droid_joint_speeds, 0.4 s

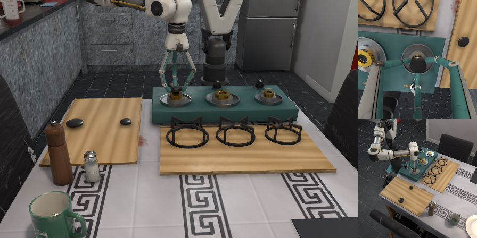R joints 87 76 -89 110 -93 86 -16, 437 -349 115, 0 0 -100, -65 -76 0, 44, tips 0 -26 199, 25 15 199, -25 15 199. Torso joints 320. Base. Camera 1538 -694 549, -86 28 -44, 30 95 1

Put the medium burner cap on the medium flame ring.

[-0.05, -0.01, -0.02, -0.01, -0.03, -0.06, 0.00, 0.83, 0.000, 0.000, 0.000, 0.000, 0.000, 0.000, 0.000, 0.000, 0.000, 0.000, 0.000, 0.000, 0.000]
